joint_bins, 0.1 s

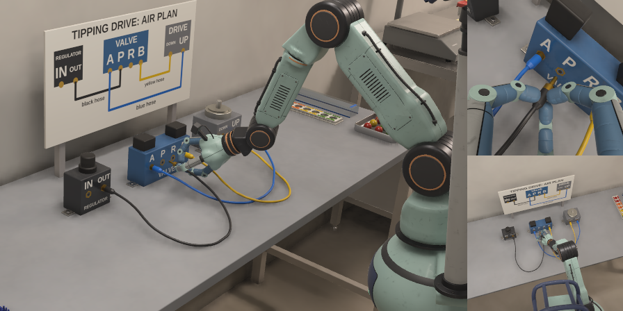R joints 19 35 117 -24 -38 107, 590 -156 910, 83 -5 -56, -9 -99 -5, 10, tips 0 -15 132, 9 6 132, -11 8 133. Torso joints 268. Base. Camera 76 1590 1769, 19 -89 -41, -96 -25 9

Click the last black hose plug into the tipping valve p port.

127 130 124 128 133 131 0 128 128 128 128 128 128 128 128 128 128 128 128 128
